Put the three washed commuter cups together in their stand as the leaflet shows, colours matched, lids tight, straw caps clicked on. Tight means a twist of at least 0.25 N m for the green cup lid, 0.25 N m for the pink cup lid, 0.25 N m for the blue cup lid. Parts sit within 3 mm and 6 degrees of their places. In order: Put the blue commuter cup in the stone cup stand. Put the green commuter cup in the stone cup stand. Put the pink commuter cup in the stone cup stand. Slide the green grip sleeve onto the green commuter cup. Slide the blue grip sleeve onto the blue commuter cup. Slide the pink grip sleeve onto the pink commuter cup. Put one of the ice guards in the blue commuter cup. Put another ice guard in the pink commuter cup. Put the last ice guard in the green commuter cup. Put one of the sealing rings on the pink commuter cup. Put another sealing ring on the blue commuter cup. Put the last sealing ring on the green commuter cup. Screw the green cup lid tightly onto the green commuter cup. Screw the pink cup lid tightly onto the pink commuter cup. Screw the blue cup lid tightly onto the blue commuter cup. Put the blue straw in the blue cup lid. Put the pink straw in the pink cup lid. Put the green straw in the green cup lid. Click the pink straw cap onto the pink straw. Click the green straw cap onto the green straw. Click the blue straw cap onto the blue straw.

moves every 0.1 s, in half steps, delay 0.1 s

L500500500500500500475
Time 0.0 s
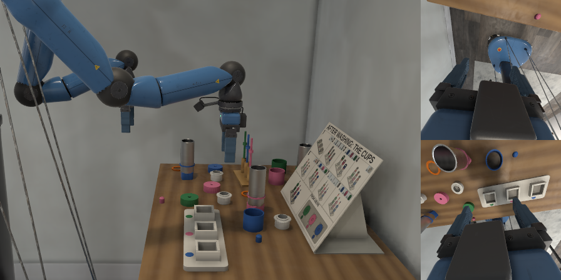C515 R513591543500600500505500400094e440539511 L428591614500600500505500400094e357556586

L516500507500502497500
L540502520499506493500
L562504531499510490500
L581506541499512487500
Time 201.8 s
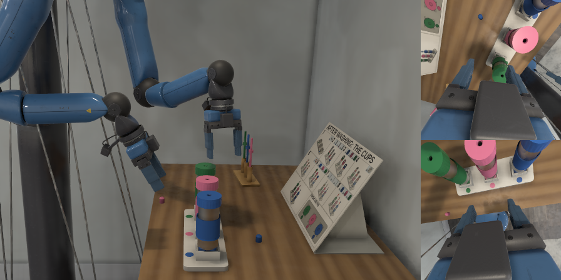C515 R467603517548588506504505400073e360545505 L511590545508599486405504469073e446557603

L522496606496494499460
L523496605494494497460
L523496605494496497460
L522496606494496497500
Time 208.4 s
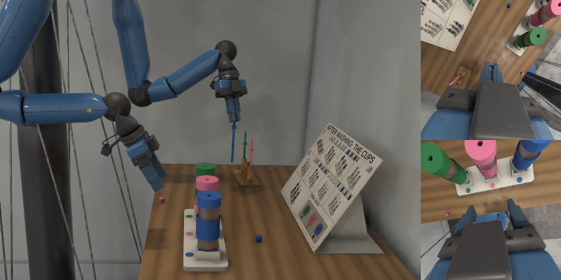C515 R467603517548588506504505400073e360545504 L519574582516592465408500460007e441559614

L481472394497506500500
L482472395499506499500
L482472395499506499500
L481470394497506500500
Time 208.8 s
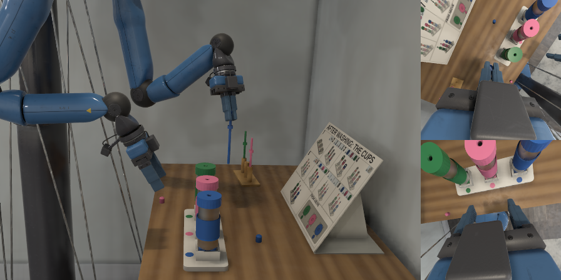C515 R467603517548588506504505400073e360545504 L514568559515592464407501464007e445558609

L482470393497506500500
L482472393499504499500
L481474394499504499500
L480474393499506499500
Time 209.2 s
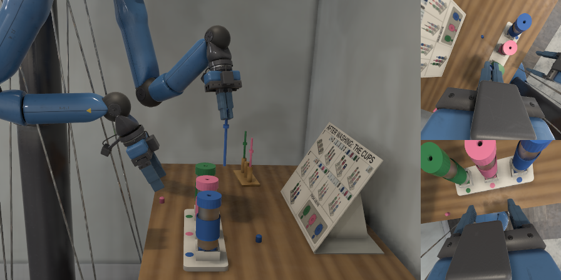C515 R467603517548588506504505400073e360545504 L510563538514592463406501466007e450556601

L480476393500506500500
L478480394499506501500
L478484394
L478488394497504500500
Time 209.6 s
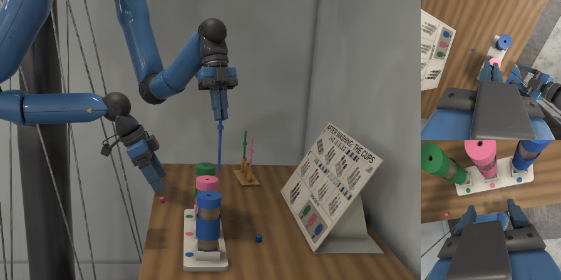C515 R467603517548588506504505400073e360545504 L505558512512592462404501471007e456550584

L477492398497506500500
L480500407499506501500
L485516432499506501500
L490526459
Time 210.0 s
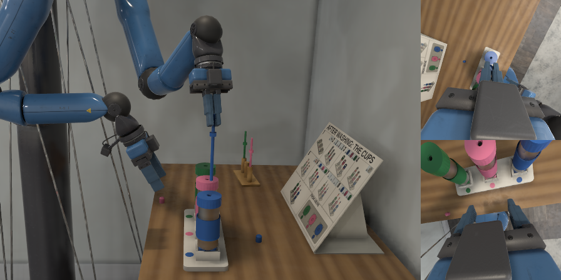C515 R467603517548588506504505400073e360545504 L500559492510592461403500475007e457544573

L496518482
hold
hold
hold
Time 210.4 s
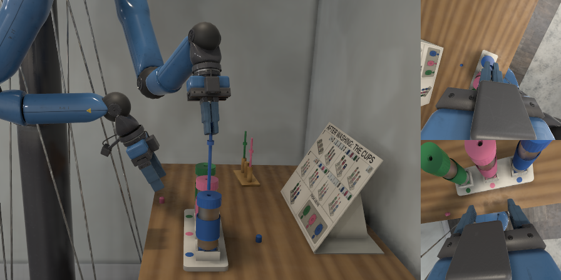C515 R467603517548588506504505400073e360545504 L500561490510591461403500475007e456544573

L501510501500502500500
L503518500501502499500
L503520500
L500516500
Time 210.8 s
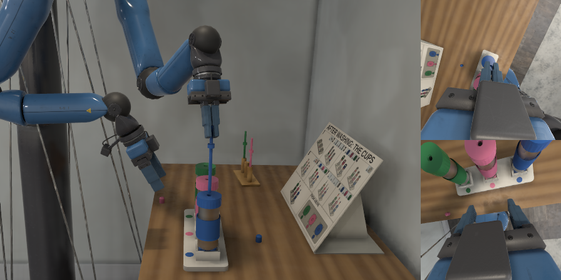C515 R467603517548588506504505400073e360545504 L500564490510592461403500476007e456545574

L499514501
L499512501
hold
L500502500
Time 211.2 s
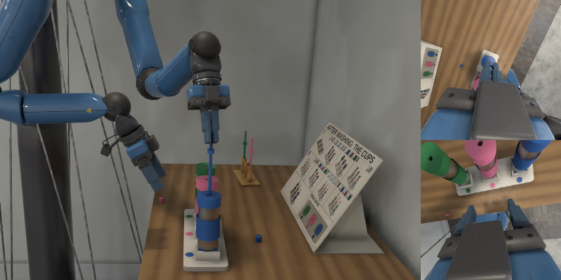C515 R467603517548588506504505400073e360545504 L500567490510591461403500476007e455545574

hold
hold
L501518501
L501540501
L500556500
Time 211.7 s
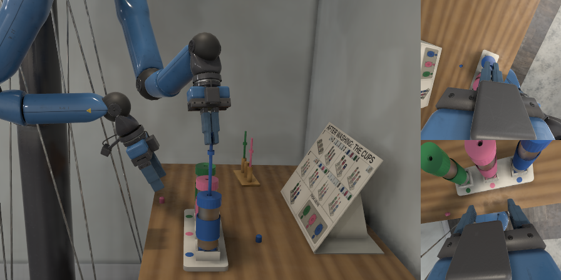C515 R467603517548588506504505400073e360545504 L500570490510592461403500476007e454546576

L500564500
L499570501
L500568500
L500558500
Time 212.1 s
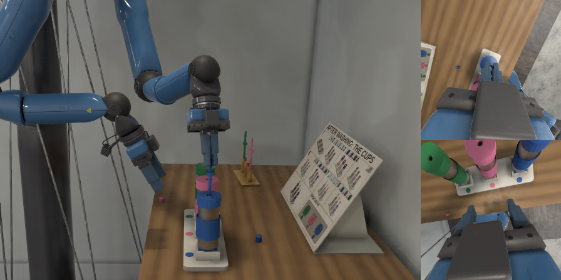C515 R467603517548588506504505400073e360545504 L500582490510592461403500476007e453548578

L500544503
L499526501
L500514500500500500515
L500506500500500500514
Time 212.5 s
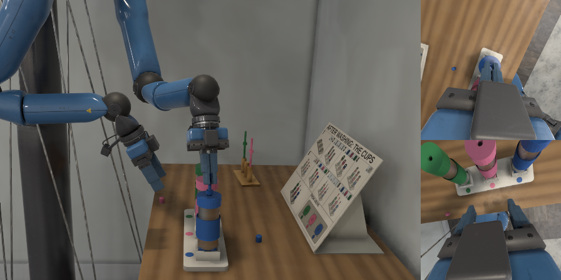C515 R467603517548588506504505400073e360545504 L500593490510592461403500476007e452549580

hold
hold
hold
hold
L500500500
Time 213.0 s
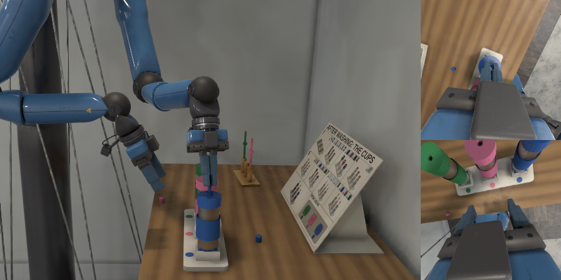C515 R467603517548588506504505400073e360545504 L500593490510591461403500476007e452549580

hold
L500494500
L497474511
L494452523
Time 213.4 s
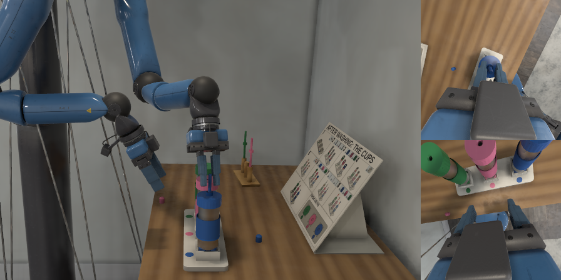C515 R467603517548588506504505400073e360545504 L500592490510592461403500476021e452549580

L492442540503498500500
L490444558506496500500
L486470579507494499500
L485500598510492499500
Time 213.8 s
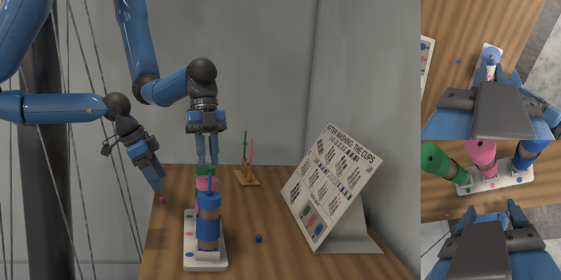C515 R467603517548588506504505400073e360545505 L498580500511592463403501474021e449553587

L486516605510492499500
L486520605510492499500
L486522605510492499500
L486524605510492499500
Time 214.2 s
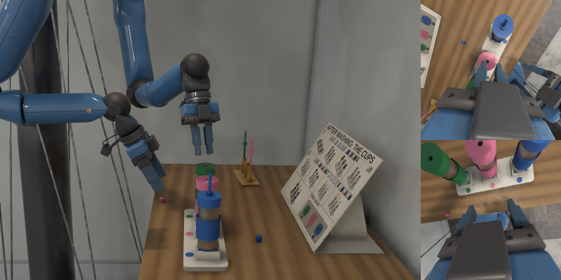C515 R467603517548588506504505400073e360545505 L495584523515594470405505468021e440558602

L485526603510492499500
R501498504500500500460 L485526603510494499500
R513494521500496500460 L485526603510494499500
R527486544497490500460 L485526603508492497500
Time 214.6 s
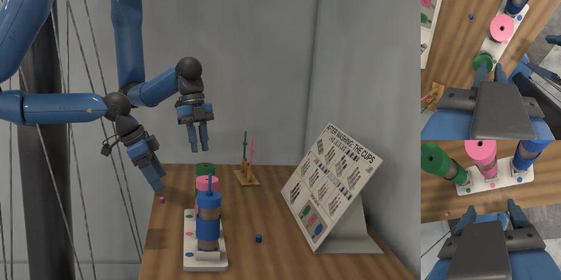C515 R468603518548588506504505400073e362546502 L492589546517596477407508464021e429560616

R540480562497486500500 L488526603508492497500
R547476575499484501500 L489526602508492497500
R550474583499482501468 L486526602508492497500
R553472586499482501500 L486526602508492497500
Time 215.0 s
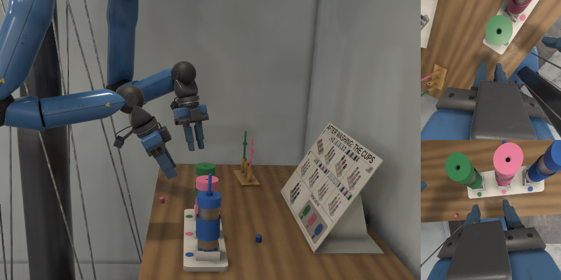C515 R477598532547588510515503401039e379553496 L489595569520597484410512459021e414558627

R553474586499482501500 L486526602508492497500
R551478585499482501500 L486524602508494497500
R553480586500482500500 L486524596508494497500
R554484587500480500500 L488520586508492497500
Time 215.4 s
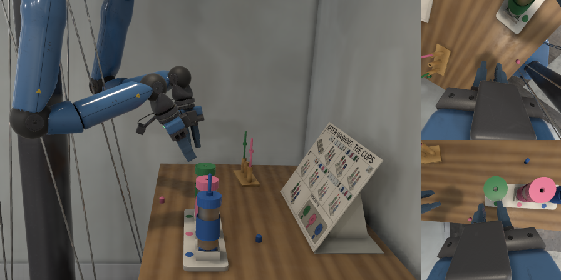C515 R487594549545588514527501404028e394558501 L487600589522597490412516455021e402555629

R556488586500480500500 L491516569506494497500
R556488586501482499500 L495512551504496499500
R554490587501482499500 L499508527504498499500
R556490586501482499500 L500502508
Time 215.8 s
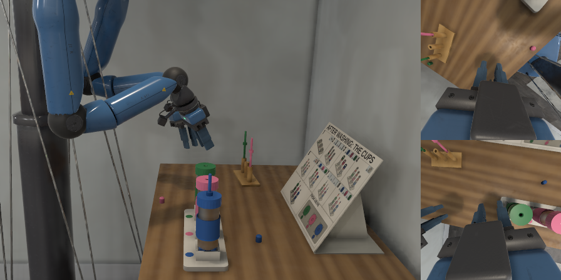C515 R501590571542588521542501409028e416559515 L484604606524597495414519452021e392552623

R556490586501482499500
R554492587501482499500 L500500500
R554494587503482497500
R556494586503482497500
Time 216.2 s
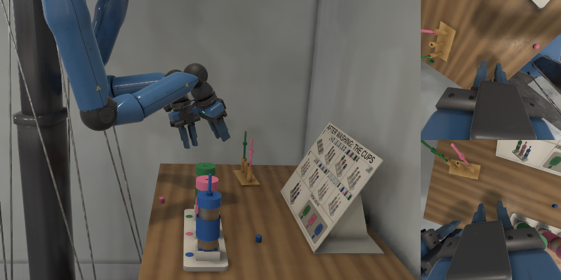C515 R514589591540588527555501416028e432555528 L484604606525597496414520452021e391552623

R556494586503482497500
R554496585501482496500
R553502580501482496500
R549508573503482497500
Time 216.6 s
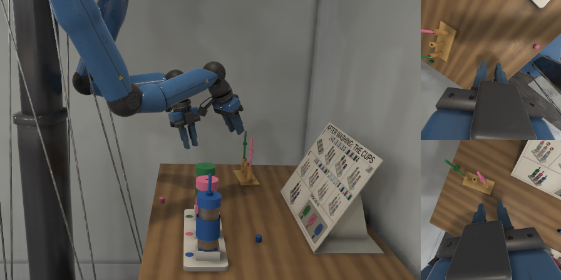C515 R527588610537587533566500425028e446547541 L484604606525597496414520452021e392552623

R537516554503484497500
R524522535501488496500
R511516514503494497500
R503504503
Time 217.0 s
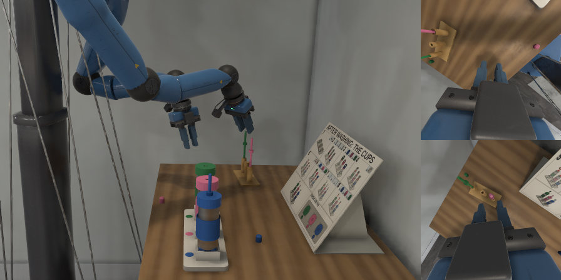C515 R534592621535586538573500432028e452540547 L485604606525597496414520452021e392552623

hold
hold
R506518506499500499500
R513536513
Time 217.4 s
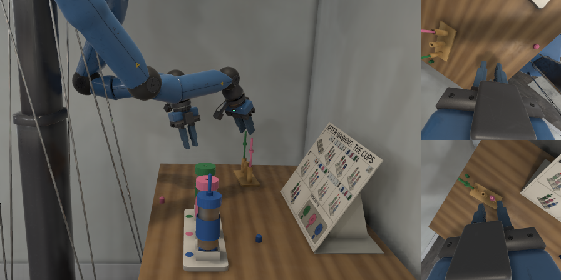C515 R534592621536585539573500432028e453540547 L484604606525597496414520452021e392552623

R520546520
R523550522
R517542520
R511530514
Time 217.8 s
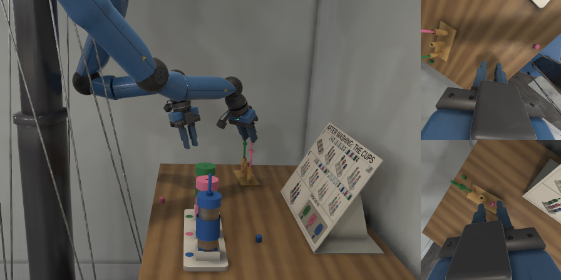C515 R539603625536585538574500432028e460531553 L484604606525597496414520452021e392552623

R506514506
hold
hold
R500500500500500500472
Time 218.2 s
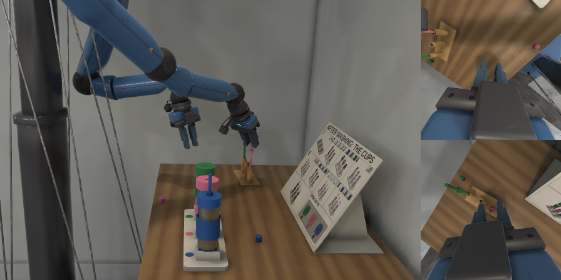C515 R540606627536585538574500432028e462528555 L484604606525597496414520452021e392552623

hold
R500500500
hold
hold
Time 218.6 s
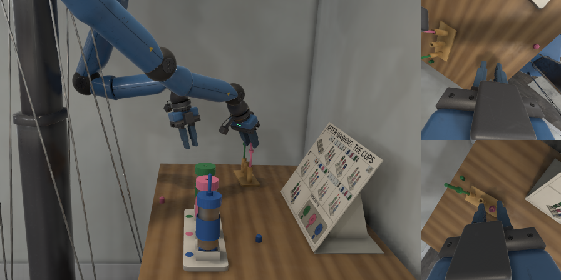C515 R540606627536585538574500432013e462528555 L484604606525597496414520452021e392552623

hold
R500498500
R500484500
R500466500
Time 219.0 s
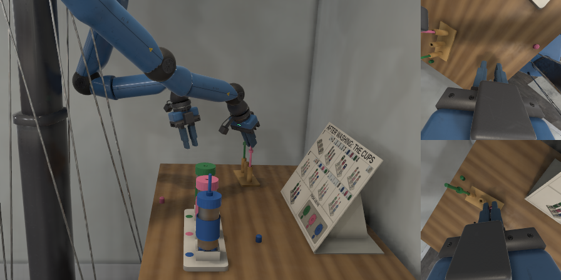C515 R540605627536585538574500432007e461529555 L484604606525597496414520452021e392552623

R499450499
R500436500
R500436500
R500446500
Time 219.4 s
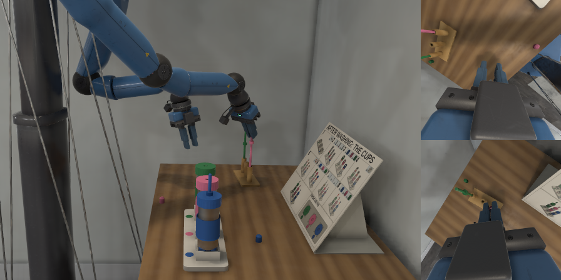C515 R540593627536585538574499432007e458533552 L484604606525597496414520452021e392552623

R500470500
hold
hold
hold
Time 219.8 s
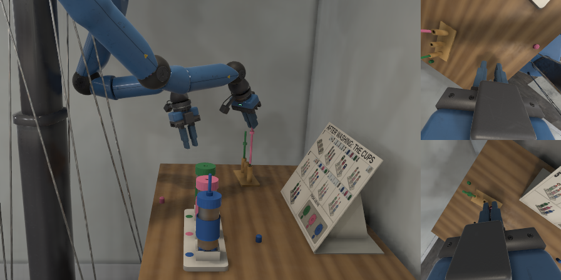C515 R540588627536585538574499432007e458533552 L484604606525597496414520452021e392552623

hold
hold
R500498500
hold
R501498501
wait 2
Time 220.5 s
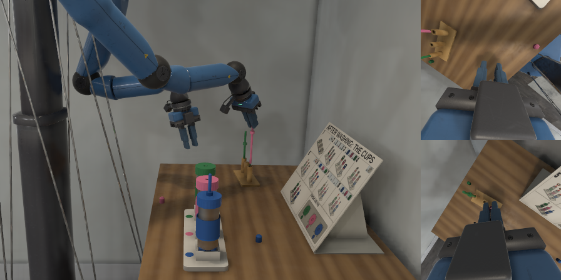C515 R540588627536585538574500432007e458533552 L484604606525597496414520452021e392552623

hold
R490490473 L523492514499494501507
R480482446500504500500 L548482531496490501500
R474476424500506500500 L567476543493486501500
